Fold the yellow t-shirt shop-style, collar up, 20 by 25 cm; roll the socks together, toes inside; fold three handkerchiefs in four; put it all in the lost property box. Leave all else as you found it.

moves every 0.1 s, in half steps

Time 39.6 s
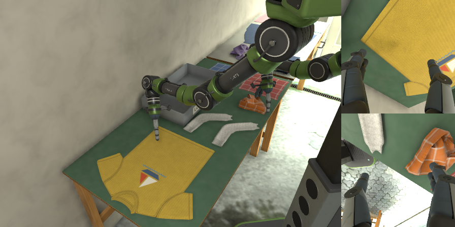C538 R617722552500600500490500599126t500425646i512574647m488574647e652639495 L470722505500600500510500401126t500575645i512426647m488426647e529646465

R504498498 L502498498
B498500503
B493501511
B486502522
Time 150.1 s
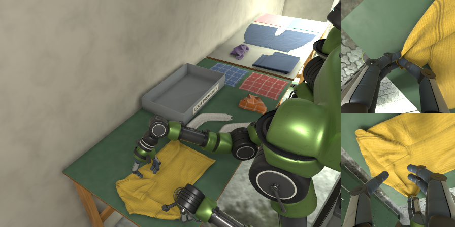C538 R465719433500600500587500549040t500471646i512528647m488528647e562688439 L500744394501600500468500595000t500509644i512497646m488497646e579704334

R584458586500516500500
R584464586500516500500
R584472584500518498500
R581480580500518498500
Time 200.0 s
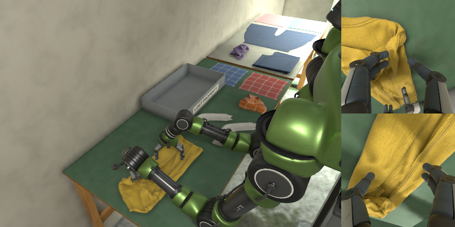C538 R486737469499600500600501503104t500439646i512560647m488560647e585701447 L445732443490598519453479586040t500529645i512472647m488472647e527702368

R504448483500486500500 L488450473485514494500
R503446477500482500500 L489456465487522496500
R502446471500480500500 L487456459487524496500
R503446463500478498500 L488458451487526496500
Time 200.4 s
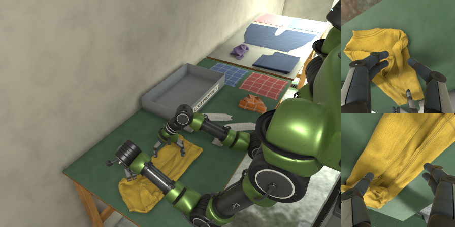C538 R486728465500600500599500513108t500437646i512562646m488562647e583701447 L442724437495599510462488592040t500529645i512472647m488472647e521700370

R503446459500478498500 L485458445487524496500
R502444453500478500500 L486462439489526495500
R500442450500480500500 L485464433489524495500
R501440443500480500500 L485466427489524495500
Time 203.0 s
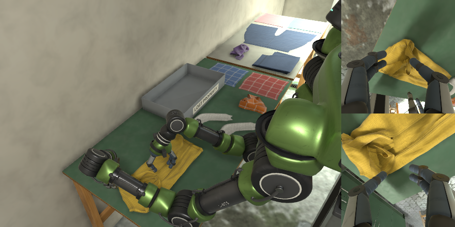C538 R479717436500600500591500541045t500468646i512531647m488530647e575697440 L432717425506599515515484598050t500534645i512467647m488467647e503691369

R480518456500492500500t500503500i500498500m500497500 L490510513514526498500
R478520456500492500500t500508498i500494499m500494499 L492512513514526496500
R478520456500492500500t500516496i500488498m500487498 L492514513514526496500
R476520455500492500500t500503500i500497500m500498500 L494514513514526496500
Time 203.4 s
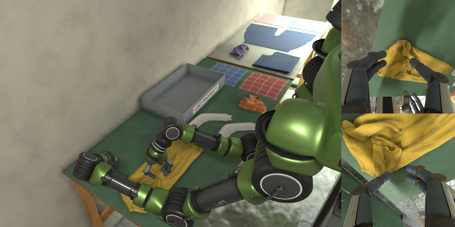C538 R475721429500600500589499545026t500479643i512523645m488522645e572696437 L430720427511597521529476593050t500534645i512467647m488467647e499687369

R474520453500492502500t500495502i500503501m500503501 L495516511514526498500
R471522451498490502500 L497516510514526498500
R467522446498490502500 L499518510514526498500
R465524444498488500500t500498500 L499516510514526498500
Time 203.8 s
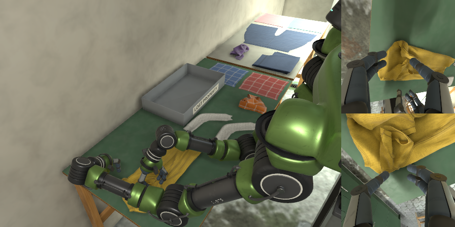C538 R470725421500600500587500550039t500472646i512527646m488527647e569693435 L429723429516595527542469585050t500534645i512467647m488467647e495684370

R464526442500488500500m500501500 L501518508514526498500
R464528442500488500500 L503518506514524498500
R467530446500490500500 L505522505510518497500
R470530452500490502500 L505522505
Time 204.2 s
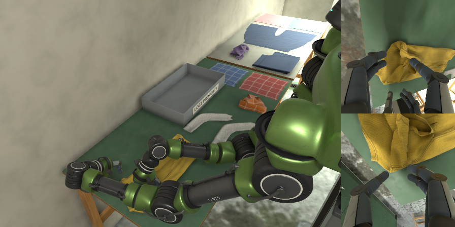C538 R463730412501600500583499555039t500471645i512528646m488528647e563689431 L429726430521593531551463577050t500534645i512467647m488467647e491680370

R477532461500490502500 L507528505
R484534470498490502500 L507530505
R489536481498492502500 L509536505
R494538489 L507540505
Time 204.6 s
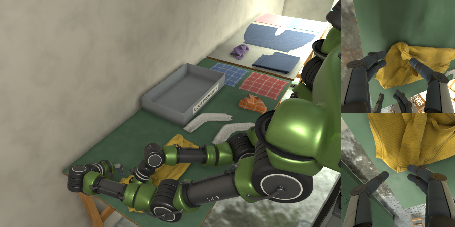C538 R460735407500600500581500559040t500471645i512528646m488528647e560687429 L430731431522593531552462577050t500534645i512467647m488467647e490679371

R497542494500496500500 L507544507
R499544496 L507544507
R502546498500496500500 L507546507
R502546498 L509544505
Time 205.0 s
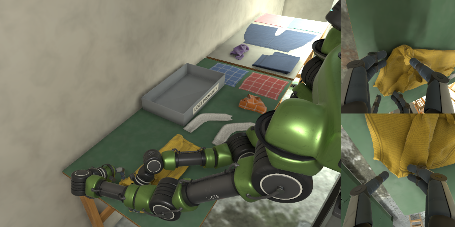C538 R460743406501600500579499561040t500471645i512528646m488528647e559686429 L430739432522593531552462577050t500534645i512467647m488467647e490678372

R502534500 L506532503
hold
hold
L504500499
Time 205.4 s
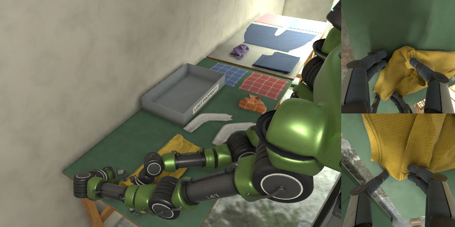C538 R459746406500600500579500561040t500471645i512528646m488528646e559686429 L431743432521593531552462577050t500534645i512467647m488467647e489677372

hold
hold
hold
Rt500505500i500496500m500495500 L502500502498500502500t500495500i500505500m500505500
hold
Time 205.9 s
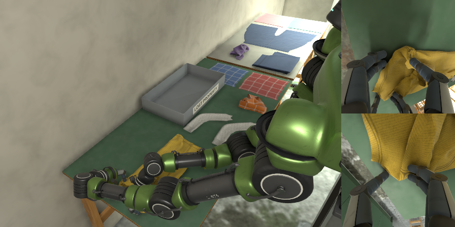C538 R459746406501600500579499561039t500472645i512528646m488528646e559685429 L431743432521593531552462577049t500533645i512468647m488468647e489678372

Rt500505500 L502502504496500502500t500495500i500505500m500505500
Rt500505500i500496500m500496500 L504502501496500502500t500495500i500506500m500505500
R504504499t500505500m500496500 L504502501496500502500t500495500i500506500m500505500
Rt500505500i500496500m500496500 L504502501496500502500t500495500i500506500m500505500
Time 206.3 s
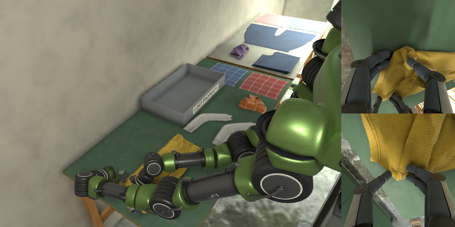C538 R459746406500600500579499561029t500478645i512525646m488524646e559685429 L431743432520594529552465577036t500527645i512475647m488474647e490678373

Rt500505500i500496501m500496501 L504502501496500502500t500495500i500506500m500505500
Rt500505500m500496501 L504502501496500502500t500495500i500506500m500505500
Rt500505500i500496501m500496500 L504502501496500502500t500495500i500506500m500505500
Rt500505500i500495500m500495500 L504502501496500502500t500495500i500506500m500505500
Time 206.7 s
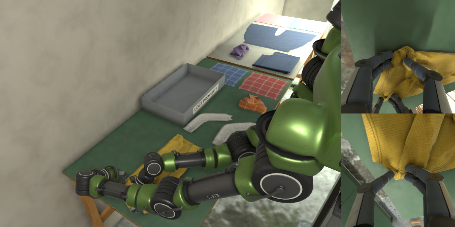C538 R459746406500600500579499561020t500484645i512522647m488520647e559686429 L431744433519594527553467578024t500521645i512482647m488479647e490679373

Rt500505500i500495500m500494500 L504502501497500504500t500495500i500506500m500505500
Rt500505500i500495500 L504502501497500504500t500495500i500506500m500505500
Rt500505500i500495500m500495500 L504502501494500503500t500495500i500506500m500505500
Rt500505500i500496500m500494500 L504500501494500503500t500495500i500506500m500506500
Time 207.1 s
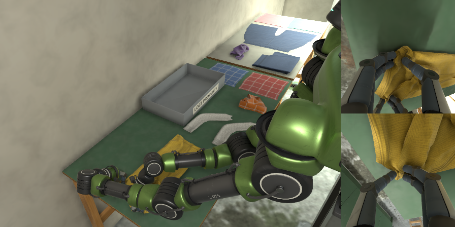C538 R459746406500600500579500561010t500489646i512517646m488516647e559686429 L431745433517595525553470579012t500516646i512488647m488485647e492680373

Rt500505500i500496500 L504500501t500495500i500506500m500506500
Rt500506500i500496501m500494500 L504500501496500502500t500495500i500506500m500506500
Rt500506499i500496500m500494499 Lt500494500i500506500m500506500
Rt500506499i500495500m500494499 Lt500494499i500507499m500506499
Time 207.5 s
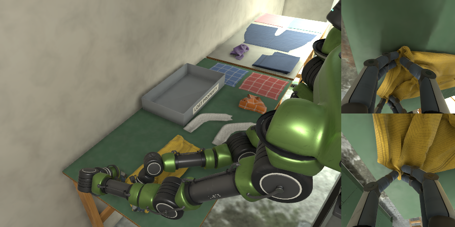C538 R459745406500600500579500561004t500493646i512515647m488513647e559686429 L432745433516596523554472579004t500512646i512493648m488490647e492680374

Rt500502499i500499500m500493499 Lt500493499i500506499m500507499
Rt500507497i500495498m500495498 Lt500498499m500507499
Rt500518490i500486494m500485493
Rt500528482i500478490m500478488 Lt500492497i500507497m500505498
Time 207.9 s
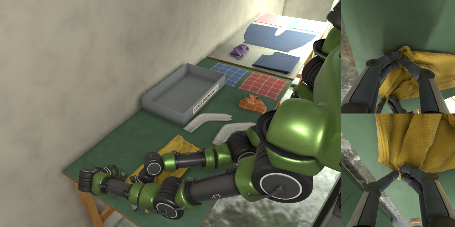C538 R459745406500600500579500561002t500494646i512515647m488511647e559686429 L432745433516596523554472580000t500511647i512496648m488494648e492680374

Rt500530480i500476489m500475487 Lt500480490i500515492m500513493
Lt500471483i500523487m500520488
Lt500469480i500525485m500523486
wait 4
R506494501498500502500 L502492502
R506484503496500502500 L504484501502500500500
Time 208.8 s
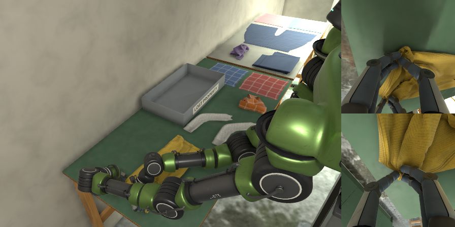C538 R459746406500600500579500561000t500495645i512513646m488511647e559686429 L432745433516596523554472580000t500509645i512497647m488496646e492680374

R509474505495500505500 L507474505504498499500
R511466509493500505500 L509468507504498498500
R513464510493500505500 L511464509504498498500
R514460512493500505500 L511464511504498498500
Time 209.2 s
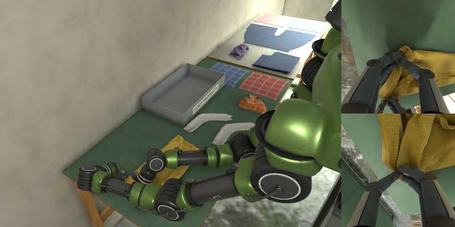C538 R460741407497600497579504561000t500497644i512511645m488511646e562688430 L432741434517595525553470580000t500508645i512498647m488496646e494682373

R514460514495500505500 L512464513504498498500
R516460514495500505500 L512464515504498498500
R518456518495500505500 L514460518
R523454521493500505500 L517458520500498500500
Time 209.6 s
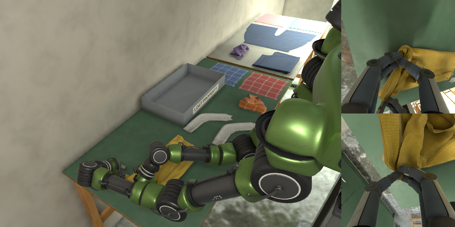C538 R462735409495600494579508561000t500497644i512511645m488511646e565691432 L434735436518595527552468579000t500508645i512498647m488496646e495683373

R526450529 L521454523
R530446532493500505500 L524452529498498502500
R533446538 L526450533498496502500
R536446542493500505500 L527452535
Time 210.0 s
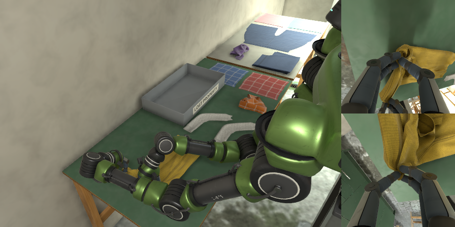C538 R466728413492599490579512561000t500497644i512511645m488511646e569694435 L436729440517595526551469580000t500508645i512498647m488496646e497684375

R536452542 L529456537498496502500
R536458542492500503500 L529462537496498502500
R535464538494500503500 L529468535494496503500
R535470538494500503500 L527472535494496503500
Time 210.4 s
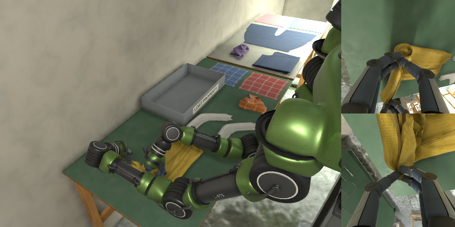C538 R472720421490599486578516560000t500497644i512511645m488511646e573696438 L441721446515596525550471582000t500508645i512498647m488496646e500685377

R533472536495500505500 L527476535492496503500
R533476538 L527476535493498505500
R531478536494500503500 L527480535493498505500
R531482536494500503500 L529482537493498505500
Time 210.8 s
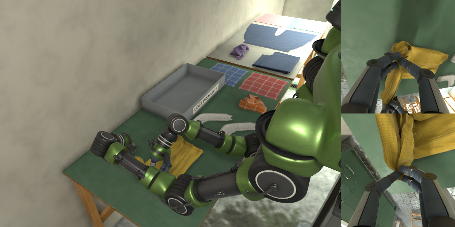C538 R477715426488598484578520560000t500497644i512511645m488511646e577698440 L445718451512597521549476584000t500508645i512498647m488496646e502686381

R531486536494500503500 L529486537493496505500
R531488534494500503500 L527488535493496505500
R523492525496500502500 L519492526
hold
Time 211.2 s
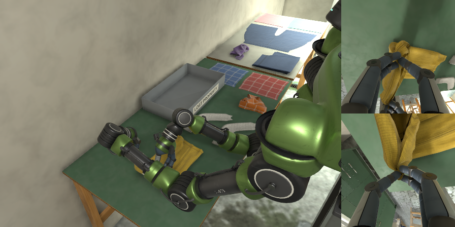C538 R481714432486597481578523559000t500497644i512511645m488511646e581700443 L449716457510598517548480586000t500508645i512498647m488496646e504686384

hold
L502498500
hold
hold
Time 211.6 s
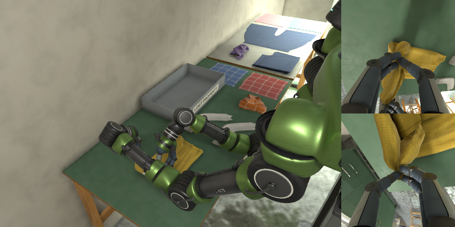C538 R482714433486597480578523559000t500497644i512511645m488511646e581700443 L449716457509598517548481586000t500508645i512498647m488496646e504686384

hold
hold
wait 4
B500497500
B500488500
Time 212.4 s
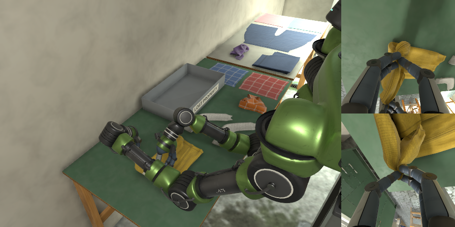C538 R482714433486597481578523559000t500497644i512511645m488511646e581700443 L450716458509598517548480586000t500508645i512498647m488496646e505686384

B500472500
B500457500
B500446500
B500442499
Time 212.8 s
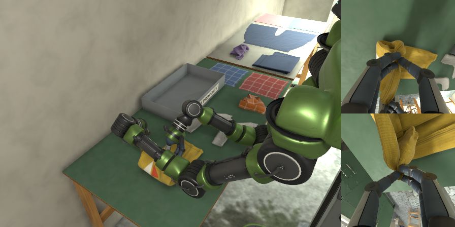C538 R493713448486597480577523559000t500497644i512511645m488511646e591700455 L461716473509598517548481586000t500508645i512498647m488496646e514686397

B500445499
B500455500
B500469500
B500486500
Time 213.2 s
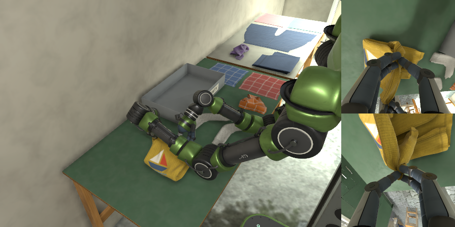C538 R504713462485597480578524559000t500497644i512511645m488511646e602700471 L471716487509598517548481586000t500508645i512498647m488496646e525686412

hold
hold
hold
hold
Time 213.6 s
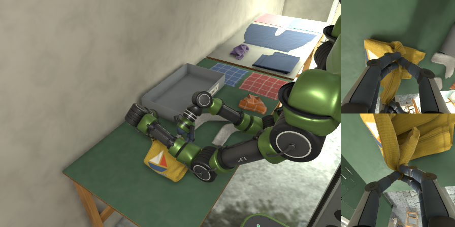C538 R502714460486597481578523559000t500497644i512511645m488511646e602700471 L470716485510598517548480586000t500508645i512498647m488496646e525686412

hold
hold
hold
hold
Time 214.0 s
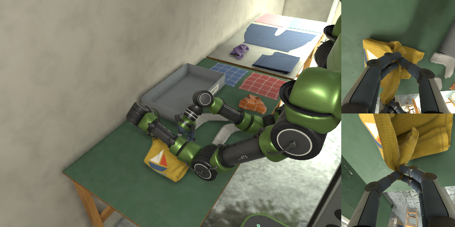C538 R503714462486597480578523559000t500497644i512511645m488511646e602700471 L471716486509598517548481586000t500508645i512498647m488496646e525686413

hold
hold
hold
hold
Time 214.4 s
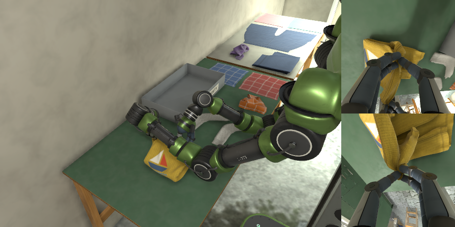C538 R503714461486597480578523559000t500497644i512511645m488511646e602700471 L470716486509598517548481586000t500508645i512498647m488496646e525686413

hold
hold
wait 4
R509504509494500503500 L509500507493500505500
R516508516491500507500 L516504514483498512500
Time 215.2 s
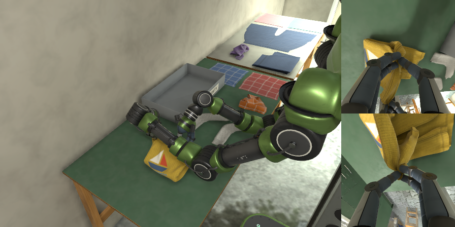C538 R503714462485597479577524558000t500497644i512511645m488511646e602700471 L471716486508598515548483586000t500508645i512498647m488496646e526686413

R521512523487500510500 L523506521476498517500
R524512527485500512500 L525508523474498517500
R524514527485500512500 L527510523472498518500
R523516525485500512500 L523512521472498518500
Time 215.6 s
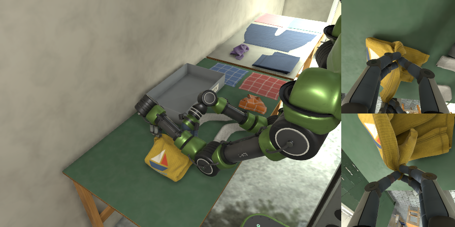C538 R506716465480594473576532557000t500497644i512511645m488510646e608702473 L474718489500600503548498588000t500508645i512498647m488496646e529685417

R521516523485500510500 L523512519472498518500
R521516521485500510500 L521512519474498517500
R519516522483500510500 L523514519474498519500
R521518519485500512500 L520514518474496519500
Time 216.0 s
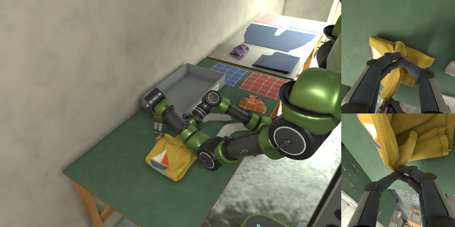C538 R509719469474590464573543553000t500497644i512511645m488510646e614704474 L477720492488598486546518587000t500508645i512498647m488497646e532684423

R519518520485500512500 L520516516474496519500
R518520518485500512500 L518514516474498517500
R516520516485500510500 L518516516476498517500
R516520516485500510500 L516516514478498517500
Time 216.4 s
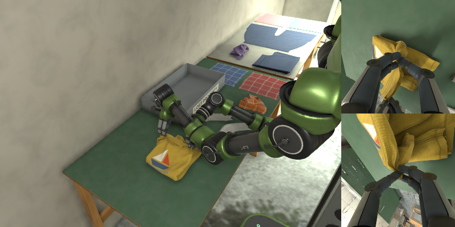C538 R512722472468584457570552549000t500497644i512511645m488510646e619706474 L480723495479594472542535584000t500508645i512498647m488497646e535683428

R516520514487500510500 L516518512480498517500
R514520514487500510500 L515518510480498517500
R514522514487500510500 L515520510482498516500
R514524514487500510500 L513520510482498516500
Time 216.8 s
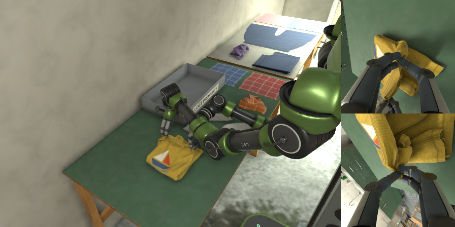C538 R514725475464579451567559545000t500497644i512511645m488510646e623706474 L482726497471588461537547580000t500508645i512498647m488497646e539681432

R514524512489500509500 L514520512482498516500
R514524512489498509500 L513522510482498516500
R513526510489498509500 L513524510482498516500
R513526510487498510500 L513524508480498515500
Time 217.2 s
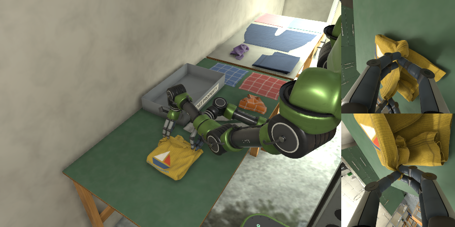C538 R516729477460574445563565541000t500497644i512511645m488510646e625707474 L483730498464580452531559575000t500508645i512498647m488497646e541679436

R511528511487500510500 L511524509482498514500
R511528511487500512500 L511524507482498514500
R509528509487500510500 L511526507482498516500
R509526507489500509500 L511524505482498516500
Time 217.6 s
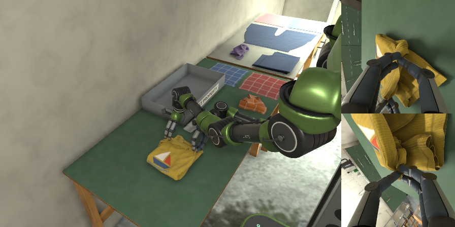C538 R517734478456567440559572536000t500497644i512510645m488510646e627707474 L485734500458571443525569568000t500508645i512498647m488497646e543675441

R506518503493500507500 L508518503
R504510501
L502502498498500502500
Lt500471482
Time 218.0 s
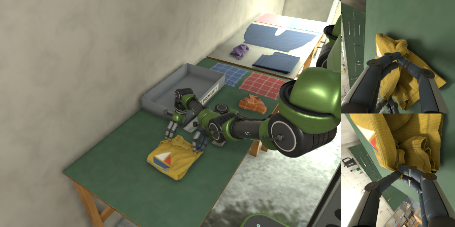C538 R518736479454564439558574535000t500497644i512510645m488510646e627707474 L486736500456567440522573565000t500508645i512498647m488497646e543672444

hold
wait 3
R499498496 L499498496
hold
hold
